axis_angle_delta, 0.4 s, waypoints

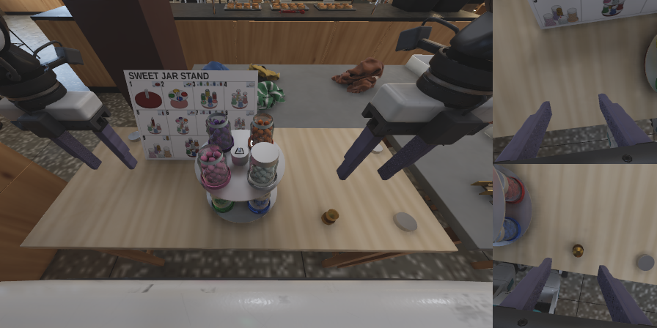R 328 -233 228, 0 1 -100, 0 -100 -1, 74. L 381 316 189, 0 0 -100, 1 -100 0, 76. Base. Head 0 53. Camera 144 0 496, 60 0 -80, 0 -100 0

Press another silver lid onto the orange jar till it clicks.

right position: -1.4 -12.5 -8.4; rotation: -0.98 0.21 -0.08 0.5
left rotation: 0.99 0.11 -0.03 0.1
base: 0.0 0.0 0.0
